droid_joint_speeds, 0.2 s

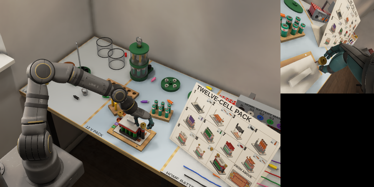R joints -39 43 -66 114 22 23 38, 470 -190 926, 0 0 -100, 38 -93 0, 33, tips 13 16 105, 20 62 106, 6 62 105. Torso joints 566. Base. Camera -318 -709 2029, 60 40 -69, 56 -83 0

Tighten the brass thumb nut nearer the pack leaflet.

[-0.44, -0.28, -0.54, 0.00, -0.25, 0.39, 0.01, 0.32, 0.000, -0.056, 0.000, -0.004, 0.052, 0.004, 0.000, 0.057, 0.000, 0.000, 0.000, 0.000, 0.00]
